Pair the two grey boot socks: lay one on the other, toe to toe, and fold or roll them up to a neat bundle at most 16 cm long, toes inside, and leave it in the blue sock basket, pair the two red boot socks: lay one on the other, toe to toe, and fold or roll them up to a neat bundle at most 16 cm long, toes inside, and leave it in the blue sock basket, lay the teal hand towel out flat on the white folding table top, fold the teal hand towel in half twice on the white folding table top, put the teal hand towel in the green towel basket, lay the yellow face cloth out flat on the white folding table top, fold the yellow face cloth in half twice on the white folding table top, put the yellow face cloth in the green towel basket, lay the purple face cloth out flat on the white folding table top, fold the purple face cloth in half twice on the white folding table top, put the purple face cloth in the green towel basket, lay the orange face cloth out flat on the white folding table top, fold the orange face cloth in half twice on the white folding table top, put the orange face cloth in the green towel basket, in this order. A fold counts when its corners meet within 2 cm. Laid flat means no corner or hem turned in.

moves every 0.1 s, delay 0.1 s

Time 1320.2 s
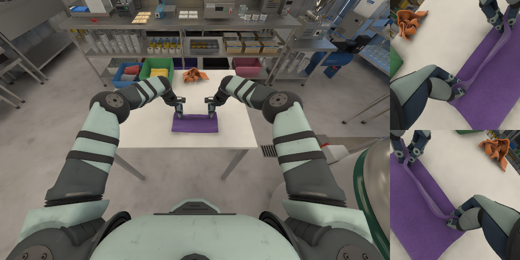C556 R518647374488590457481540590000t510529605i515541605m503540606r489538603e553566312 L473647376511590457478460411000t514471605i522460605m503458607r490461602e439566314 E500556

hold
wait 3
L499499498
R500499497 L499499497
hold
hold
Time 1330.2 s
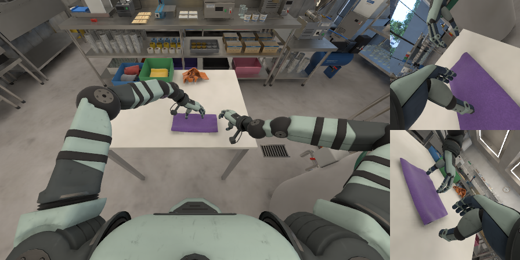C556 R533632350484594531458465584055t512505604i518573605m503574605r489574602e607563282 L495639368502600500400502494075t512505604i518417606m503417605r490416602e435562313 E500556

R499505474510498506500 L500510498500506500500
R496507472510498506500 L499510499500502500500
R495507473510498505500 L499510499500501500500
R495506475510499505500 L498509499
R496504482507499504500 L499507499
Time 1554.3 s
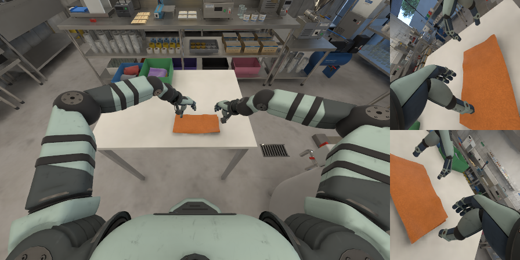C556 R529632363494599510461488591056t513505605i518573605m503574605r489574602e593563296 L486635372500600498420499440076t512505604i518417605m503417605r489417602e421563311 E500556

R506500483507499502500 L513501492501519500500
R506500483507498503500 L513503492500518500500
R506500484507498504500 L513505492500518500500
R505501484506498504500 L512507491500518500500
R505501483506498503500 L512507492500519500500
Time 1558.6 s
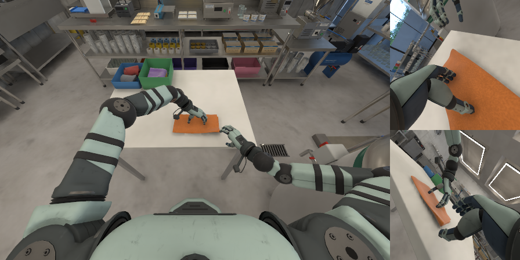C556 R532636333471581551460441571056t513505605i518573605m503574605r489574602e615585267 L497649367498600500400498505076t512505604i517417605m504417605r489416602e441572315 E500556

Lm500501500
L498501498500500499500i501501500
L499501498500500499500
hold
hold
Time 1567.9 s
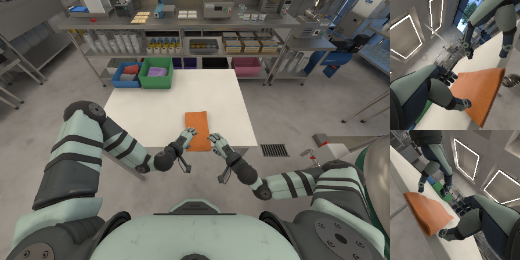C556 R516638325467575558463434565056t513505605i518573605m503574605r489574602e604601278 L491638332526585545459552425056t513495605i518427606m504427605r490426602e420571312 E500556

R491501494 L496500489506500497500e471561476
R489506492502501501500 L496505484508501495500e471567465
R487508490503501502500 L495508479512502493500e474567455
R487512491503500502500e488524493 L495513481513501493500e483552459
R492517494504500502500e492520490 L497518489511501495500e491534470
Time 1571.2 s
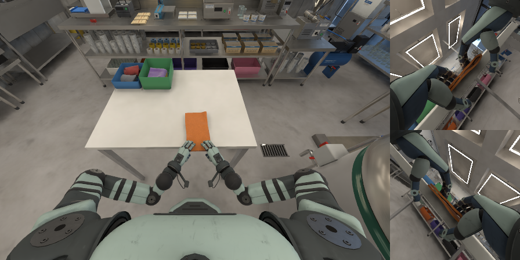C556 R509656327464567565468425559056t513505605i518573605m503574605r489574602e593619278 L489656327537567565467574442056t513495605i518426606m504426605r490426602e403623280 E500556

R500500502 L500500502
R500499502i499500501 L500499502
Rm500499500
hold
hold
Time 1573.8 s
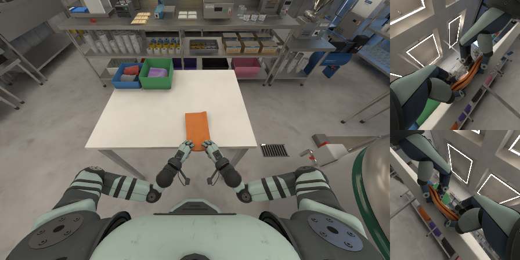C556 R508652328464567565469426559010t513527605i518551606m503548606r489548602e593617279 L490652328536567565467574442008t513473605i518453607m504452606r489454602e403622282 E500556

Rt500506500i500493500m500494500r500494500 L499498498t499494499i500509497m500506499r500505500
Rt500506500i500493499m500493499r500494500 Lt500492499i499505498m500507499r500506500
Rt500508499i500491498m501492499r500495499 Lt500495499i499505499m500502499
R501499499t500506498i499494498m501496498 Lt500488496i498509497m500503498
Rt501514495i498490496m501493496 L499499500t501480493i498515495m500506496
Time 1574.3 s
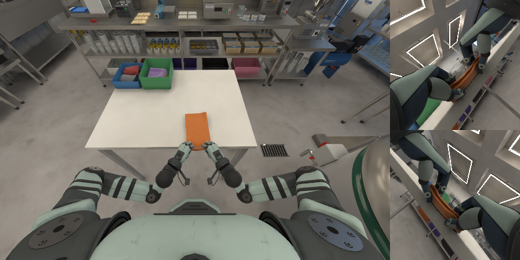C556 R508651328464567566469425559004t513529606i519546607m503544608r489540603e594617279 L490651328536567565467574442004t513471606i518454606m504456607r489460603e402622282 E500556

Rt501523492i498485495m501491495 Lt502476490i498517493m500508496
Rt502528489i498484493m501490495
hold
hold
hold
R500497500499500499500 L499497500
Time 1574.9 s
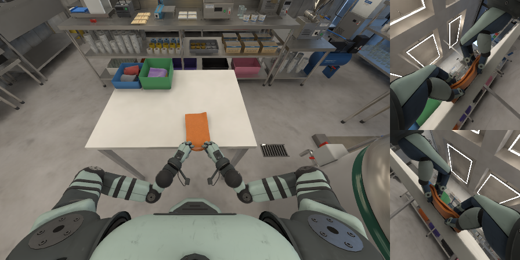C556 R508651328464567566469425559002t514530606i520545606m505544607r489539602e594617279 L490651328537567565467574442001t513470605i518455606m502458606r489461603e402622282 E500556

R499494500498500499500 L500494500499500500500
R499488501496500499500 L500488501496500500500
R499482502494500499500 L500482502494500500500
R499477504492499500500 L501477504493500500500
R499476506491499500500 L500475505491500500500r500500499
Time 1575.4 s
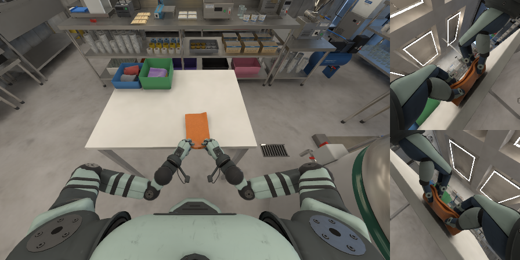C556 R508645329465572561468430564001t514530606i520544606m505544607r489538602e595614281 L490645329536571560467570437001t513470605i518456606m502458606r489462603e401619284 E500556

R498476508489499500500i496485494 L500476507489500500500e489475512
R497479510487498500500 L500479509488500500500e487468513
R498481512487498500500 L500482511487500500500e486459515
R498484513487499499500m499489494 L501484512487500500500e486448517
R499487513488499499500e503449513 L500487513488500501500e490443517
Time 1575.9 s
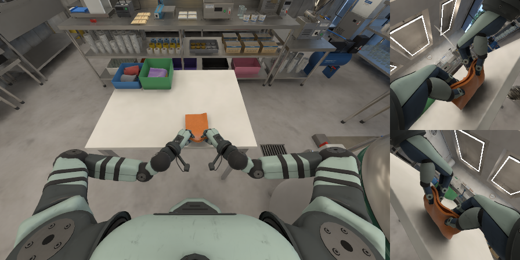C556 R507635334464582544466445576001t514530606i520543606m505544607r489538602e601596286 L491635334536582545468556424001t512470605i518456606m502458606r489462602e396605291 E500556

R500489514488499500500e498452513 L498490513488500501500e496445515
R500492514487499500500 L497493513487499500500e503449515
R500494516486499499500 L497495514486499500500e509456514
R500494517485499499500 L497496517485499501500e512466512
R500495518485500499500 L497496518485499501500e511477510
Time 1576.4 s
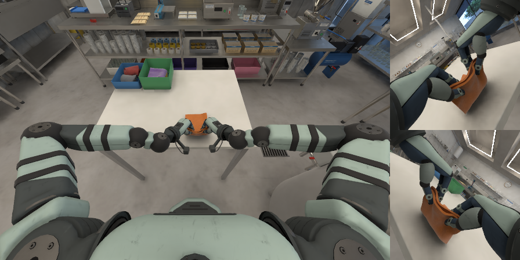C556 R507630342464590524465463586000t513530606i520542606m503543607r489538602e600574292 L490630342536589527469539413001t512470605i518456606m502458606r489462602e395578298 E500556

R499496518485500499500 L498497518485499500500
R499497518486500499500 L498497518485499500500
R499497519486499499500 L499497518485500500500
R499497520486499499500 L499497519485500500500
R499498520486499499500 L499499519486499500500
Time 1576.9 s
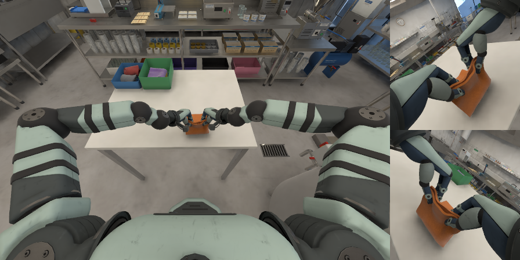C556 R507628352464593500464487592000t513530606i520542606m503543606r489538602e593565298 L489628351536593502470514406001t512470605i518456606m502458605r489462602e401569302 E500556

R499501520486499499500 L498502520486499500500
R499505521486499499500 L498505520486499500500
R499509522487500499500 L499509521486499500500
R499512522487500499500 L499513521487500500500
R499514521487499499500 L499515520487500500500
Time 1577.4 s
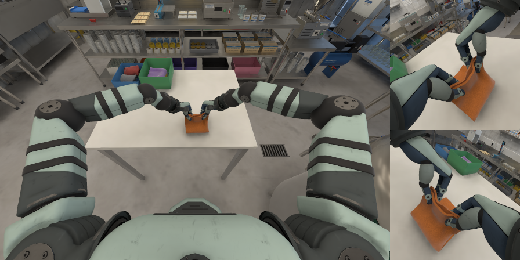C556 R506631362465590475464511592000t513529606i520542606m503543606r489538602e582562304 L489631362537590479471489405000t512470605i518457606m502458605r489462602e410567307 E500556

R499516519488499499500 L498516519488499500500
R500519517489499499500 L499517517489499499500
R499518516491500499500 L499519514491500499500
R499517514493500499500 L499518513493500500500
R500514511495500499500 L499514511495499500500
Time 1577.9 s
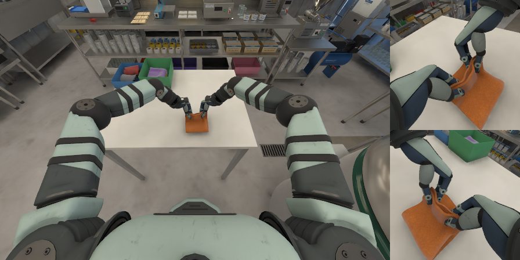C556 R506640371466583456463531588000t513529606i520542605m503542606r489538602e564568311 L488640370538584461471471409000t512470605i518457606m502458605r489462602e424571312 E500556

R500509506 L500509506496499500500
R500504502499500500500 L499505502
R501501500
L500500499
hold
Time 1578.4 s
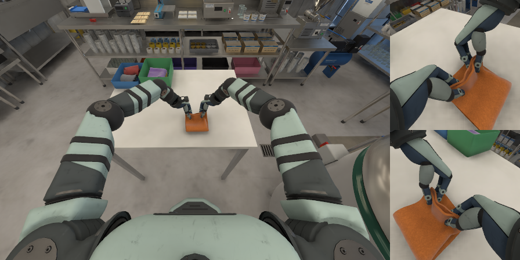C556 R506644374467582453463535586000t513529606i520542605m503542606r489538602e554573313 L488644373538582457472466410000t512470605i518457606m502458605r489462602e431574313 E500556

hold
R500499498
hold
R500499497 L499499498
L499499497
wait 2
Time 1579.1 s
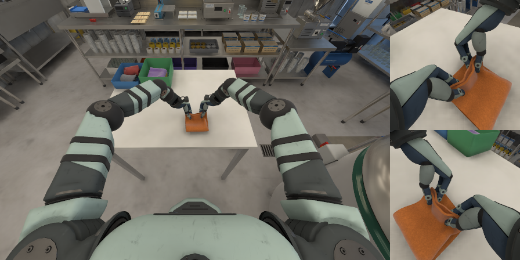C556 R506644374467582453463534586000t513529606i520542605m503542606r489538602e554573313 L488644373538582457472466410000t512470605i518457606m502458605r489462602e431574313 E500556

R501499499 L500500500500501500500
R502499500500501500500 L501500502
R502500501 L501500502
R502500502500501500500 L502500502500501500500
R502500501 L502500502
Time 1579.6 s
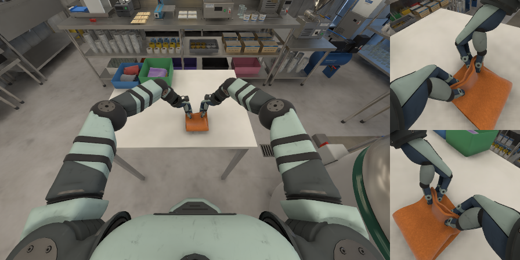C556 R506645375466582453464534587000t513529606i520542605m503542606r489538602e554573313 L489645375538582457471466410000t512470605i518457606m502458605r489462602e433574314 E500556

R502499501500501500500 L501500502499501500500
hold
L500499499
hold
hold
hold
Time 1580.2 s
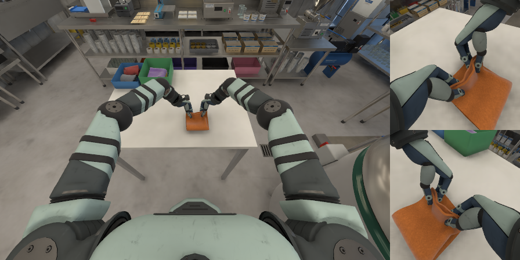C556 R506645376466582453465535587000t513529606i520542605m503542606r489538602e552574313 L489645376537581456470465411000t512470605i518457606m502458605r489462602e437575314 E500556

Rt502524490i497489495m501493496r500502501 Lt503479492i499513495m501504498r500498501
Rt501512495i498498498m500501498r499508501 Lt502490496i500503498m501496499r500492501
Rt500498498i497511500m500511499r499514501 Lt500503499i499491500m501489500r500488501
Rt499493499i496511500r499515500 Lt500507499i498486500m501489500r500487500
Rt499490500i497514500m501513500r501511500 Lt500508499i498489498m500487500r501491499
Ri498509499m501507500r501507499 Li499489498m500493500r500492499
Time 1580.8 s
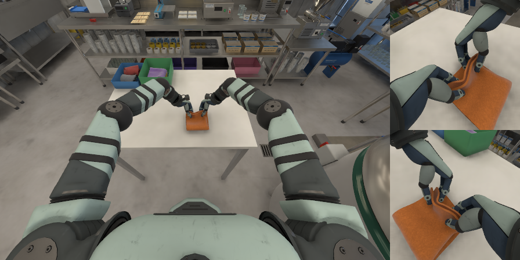C556 R507645376466582453465535587009t513528604i518550605m503550605r488550603e552573313 L489645376537581456470465411010t512473604i518451606m503450605r489451603e437575314 E500556

Rt500497500i500504500 Lt500502500i499496500m500497500
hold
hold
Ri500499500
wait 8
Rt500497500i500504500m500503500r500504500 Lt500504500i501497500m500496500r500496500
R501499498t500493500i500507500m500507500r500507500 L499499498t500507500i501493500m500493500r500492500
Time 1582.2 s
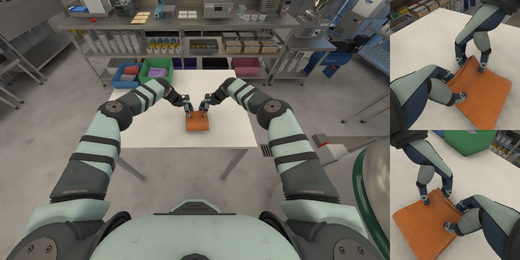C556 R507645376466582453464535587023t513521605i518557605m504557605r489557602e552573313 L489645376537581456470465411023t513478604i517443605m504443605r489443602e437575314 E500556

R501498499t500490500i500510500m500510500r500510500 L499498499t500510500i500490500m500490500r500490500
Rt500489500i500511500m500511500r500511500 Lt500511500i500489500m500489500r500489500
R500498498t500491500m500508500r500509500 Lt500509500i500492500m500491500r500491500
R501498498i500505500 L499498498
hold
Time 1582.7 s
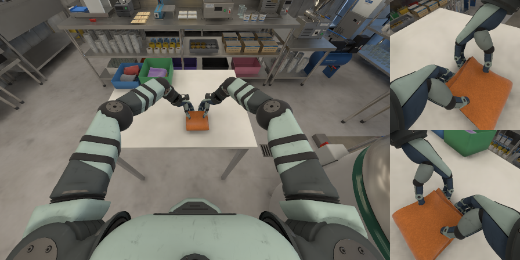C556 R507644377466582453464535587047t512510605i518569605m504569605r489570602e552573313 L489644376537581456470465411047t512490604i518430606m504431605r489430602e438575314 E500556

R501498498
L499499498
R501498498 L499498499
L499498499
R501498499 L499498498
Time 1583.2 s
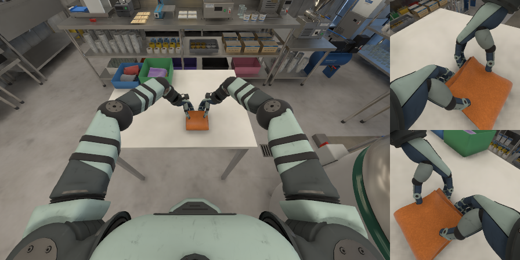C556 R507644377466582453465535587051t512507605i518571605m504571605r489572602e552573313 L488644377537581456470465411052t512493604i518429605m503428605r489428602e438574314 E500556

hold
hold
hold
R500500499 L500500500
R500500502 L500500502
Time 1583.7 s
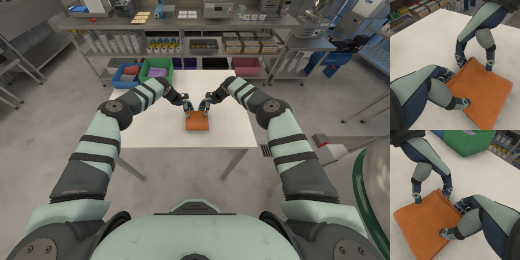C556 R507643377466582453464535587051t512507605i518571605m504571605r489572602e552573313 L488644377537581456470465411052t512493604i518429605m503428605r489428602e438574314 E500556

R501501506 L500501505
R501498508e472517499 L499499508e527510499
R501492507e475514498 L498493508e527508499
R502487505501500499500e483508498 L497488506501500500500e520503499
R504486501503498497500 L497486502503503503500
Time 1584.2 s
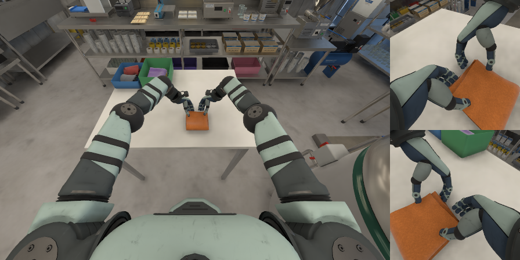C556 R508643381466581453465535587051t512507605i518571605m504571605r489572602e542578313 L488643381537581455470465411052t512493604i518429605m503428605r489428602e446576314 E500556

R504488498506495494500 L498488500506507506500
R504490497508494493500 L498489498507509508500
R504491496508494492500 L497491497508509508500
R504491496508494492500 L496491497508509508500
R503492495508494492500 L496493496508509508500
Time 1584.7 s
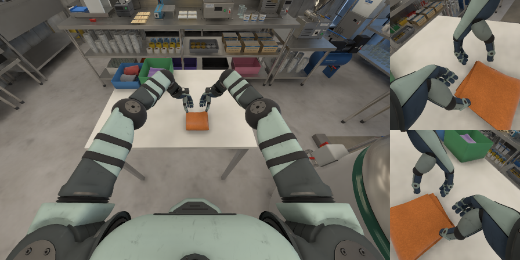C556 R510638383478589460461530587051t512507605i518571605m504571605r489572602e544571313 L486638383524589460463471412052t512493604i518429605m503428605r489428602e448571314 E500556

R504493495508494492500 L495493496508509509500
R505495496508494493500 L495493496508509508500
R505496496508493495500 L495495495508509505500
R506495496509492498500 L494496495509509502500
R508496495510491500500 L492495495510510500500
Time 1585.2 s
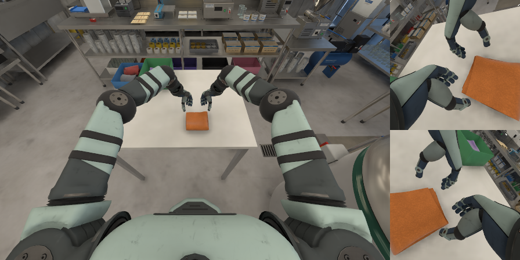C556 R512635382494596471454523586051t512507605i518571605m504571605r489572602e551563312 L484635382506596471452477415052t512493604i518429605m503428605r489428602e442564313 E500556

R509495494511490501500 L491495494511510499500
R509496493511490501500 L490496494511510498500
R510496493510490502500 L490496494510510498500
R510497493510490502500 L490496494510510498500
R510497493510490502500 L490497494511510498500
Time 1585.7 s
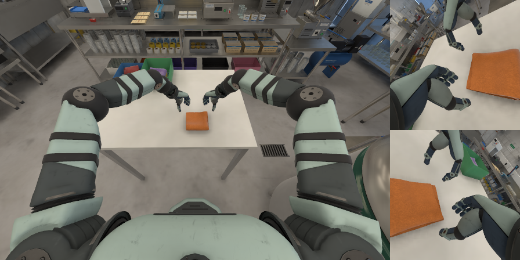C556 R517633381497599490439506579051t512507605i518571605m504571605r489572602e567559309 L479633381503599489437494423052t512493604i518429605m503428605r489428602e426561311 E500556

R509498494510490502500 L491498494510509498500
R509499494510490502500 L491498495509510497500
R509501495508490504500 L492500496508511495500
R509502496506489507500 L492503496507511494500
R509504497505489508500 L492505496505511493500e485517496
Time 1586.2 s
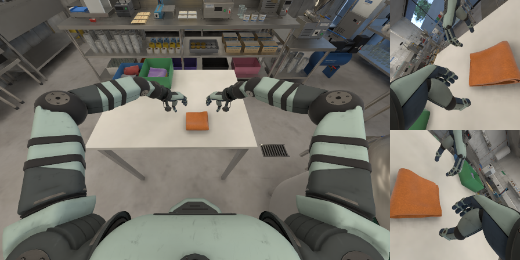C556 R522632379493600507426490566051t512507605i518571605m504571605r489572602e579560305 L474632380508599506424510436052t512493604i518429605m503428605r489428602e413561308 E500556

R509505497505489507500 L493505497505511492500
R507506497505490507500 L494505497505510493500
R505506497504491506500 L495505497504508494500
R504504497503494504500 L497505497502506496500
R503502498502496502500 L498503498502504497500
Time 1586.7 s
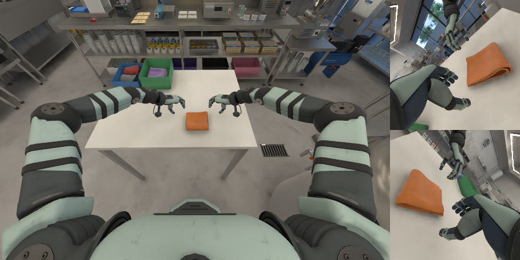C556 R525635378478597513417475549051t512507605i518571605m504571605r489572602e586567302 L471635378522597512416525452052t512493604i518429605m503428605r489428602e407569305 E500556

hold
L499499499
hold
hold
hold
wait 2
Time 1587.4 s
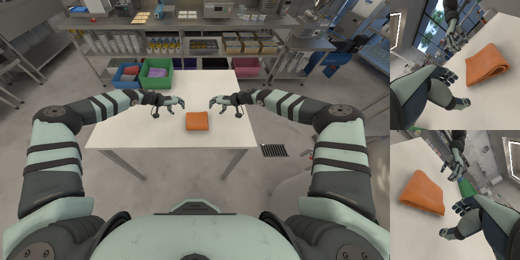C556 R526636378476596513416473546051t512507605i518571605m504571605r489572602e586568302 L471636378525596513415528456052t512493604i518429605m503428605r489428602e406570305 E500556

R499499500500500501500 L501499499
hold
R500500499
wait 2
R498498499500499500500t500504500i500497500m500497500r500496500 L499499497500502499500
R495498499500498499500t500506500i500496500m500495500r500495500 L498499495500503498500
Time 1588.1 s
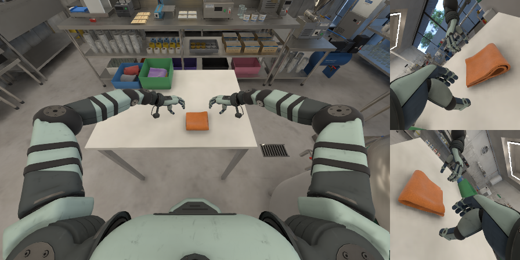C556 R525636378475596513416472546051t512507605i518571605m504571605r489572602e586568302 L471636378525596513415528456052t512493604i518429605m503428605r489428602e406570305 E500556

R491498499500496499500i500495500r500495500 L498500492501506497500
R486498498500493500500t500505500i500495500m500495500r500495500 L498500489502509496500
R482498498500491500500t500504500i500495500m500495500r500495500 L498500486502511494500
R480498498500491500500t500504500i500495500m500495500r500495500 L499500485502512493500
R478498498500491500500t500504500i500495500m500495500r500495500 L501500485502513493500
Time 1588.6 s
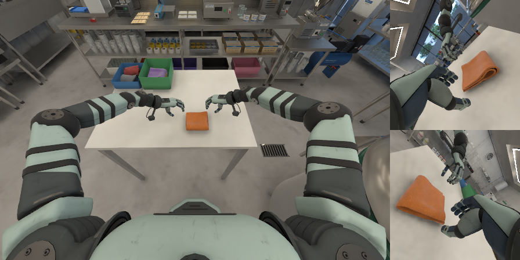C556 R519636378475596510411473536037t513515605i518564606m504563605r489564602e581568305 L471636373534593511412536470052t512493604i518429605m503428605r489428602e404572304 E500556

R478499498500490500500t500504500i500494500m500495500r500495500 L503501485502512493500
R477501498501491499500t500504500i500494500m500495500r500495500 L505502485501511493500
R476502498501492499500t500504500i500494500m500495500r500496500 L507503485501509494500
R475502498500492499500t500505500i500494500m500495500r500496500 L510505485501508494500
R475504498500492499500t500505500i500494500m500495500r500496500 L512506485501508494500
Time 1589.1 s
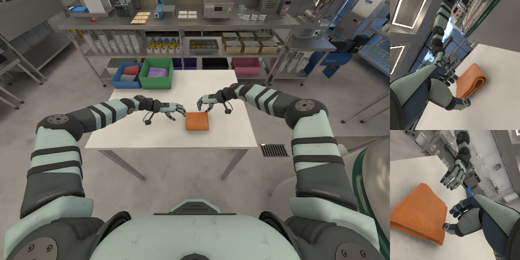C556 R507636377474596506406473521023t513520605i518555606m504556605r489557602e571570309 L474637366546588506412547489052t512493604i518429605m503428605r489428602e403577303 E500556

R476505498500492500500t500505500i500494500m500495500r500496500 L512507487500508494500
R476506497500493500500t500505500i500494500m500495500r500496500 L512507489500507494500
R477507497500493500500t500505500i500494500m500495500r500496500 L513507492501506495500
R479509497500494499500t500505500i500494500m500495500r500496500 L512507495501504497500
R482510498500496499500t500506500i500494500m500495500r500496500 L512506496
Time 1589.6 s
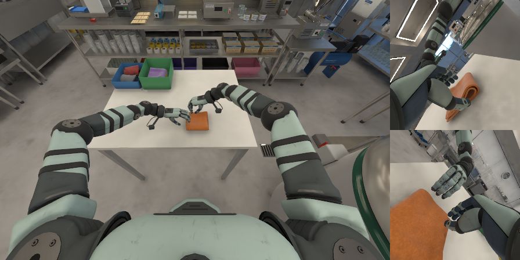C556 R494640377474597502404474508008t513527605i518547606m504549605r489551602e556575313 L480641361555583500417555500052t512493604i518429605m503428605r489428602e406583304 E500556

R485510498501497500500t500506500m500495500r500495500 L510504498500501499500
R490508497t500506500m500495500r500495500 L508502499
R495505498t500506500r500495500 L505501500
R498502498500500500500t500506498i500498499m500499499r500496500 L503500500
Rt500505498m500499499r500497500
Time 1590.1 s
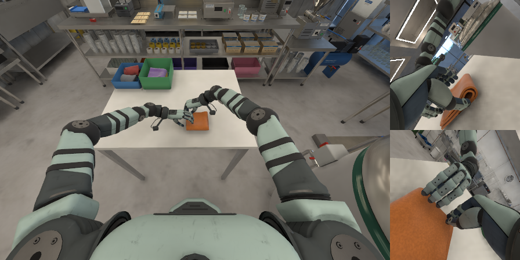C556 R488645377474597502403474505000t513533605i518542605m504542605r489544602e547581313 L484644360556583499417556501052t512493604i518429605m503428605r489428602e409586306 E500556

Rt500503499i500499500m500499500
Rt501506498i500499499
Rm500499500
Rt501505499
R502498497
R503498497
Rt501504499i499500500
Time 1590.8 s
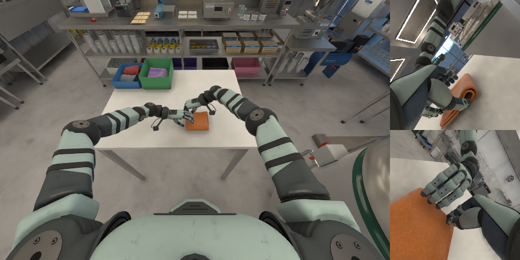C556 R488645377475597501403475505000t512533605i518540605m504541605r489542602e547581313 L484644360556583499417556501052t512493604i518429605m503428605r489428602e409586306 E500556

Rt501503499i500501500
hold
hold
Rt501504499
Rt501504498
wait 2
Rt501506498i500499499
R501500497
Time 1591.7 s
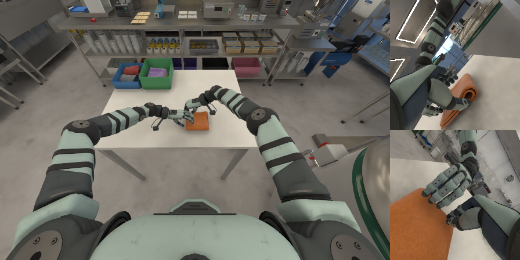C556 R488644377475597502403475505000t512533604i518541605m504541605r489542602e547581313 L484644360556583499417556501052t512493604i518429605m503428605r489428602e409586306 E500556

R501501497
R501502496
R500503496
R500502497i500501500
R500501498t501507498i500496498m500499499r500496500
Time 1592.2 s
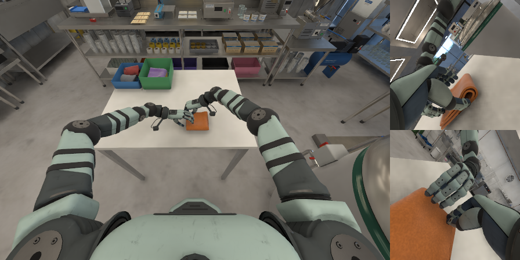C556 R488646376475597501403475505000t512533604i518540605m504541605r489542602e548582313 L484644360556583499417556501052t512493604i518429605m503428605r489428602e409586306 E500556

R501501498t501509497i500495498m500498499
R501501497
R501501497i499496498
hold
R501501498
